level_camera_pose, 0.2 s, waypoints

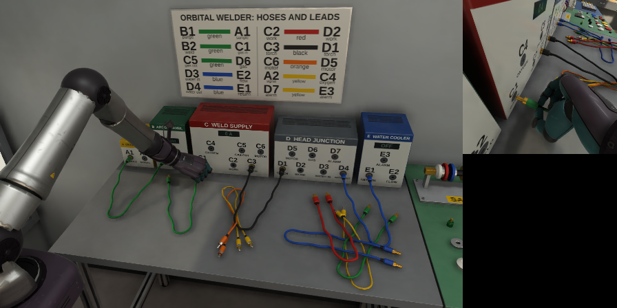R -144 736 1063, 9 90 42, 98 0 -21, 0, tips 17 35 106, 19 54 108, 7 44 66, -10 43 58, -22 40 53. Base. Camera 761, -3 53 85, 100 5 0
R464684516509590542598500479000t500500500i500500500m500500500r500500500l500500500 B500500500

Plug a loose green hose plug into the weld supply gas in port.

R464683518509590542598500479001t500504498i501496498m500500501
